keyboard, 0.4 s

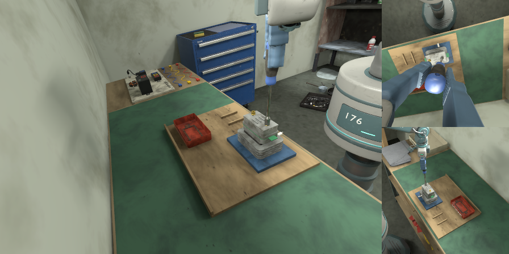R 167 158 439, 1 100 1, -14 1 -99, 31. Base. Camera 1317, -9 57 82, 99 16 0

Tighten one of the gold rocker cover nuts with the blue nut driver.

> a10 w3 e41 x14
